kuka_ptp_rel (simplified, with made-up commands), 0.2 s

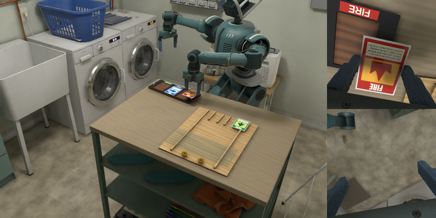R joints 97 59 -75 116 -76 107 -39, 382 -244 160, -1 1 -100, 99 16 -1, 110. L joints 107 46 -107 104 -79 83 -98, 453 203 66, -1 0 -100, -45 90 1, 67. Torso joints 313. Base. Camera 1259 1448 875, -38 -76 -53, -90 44 1

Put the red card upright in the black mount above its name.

L: PTP_REL {A1 -2.08, A2 -5.98, A3 0.80, A4 -2.54, A5 -0.16, A6 -1.20, A7 2.60}
L: GRIP(63.4)
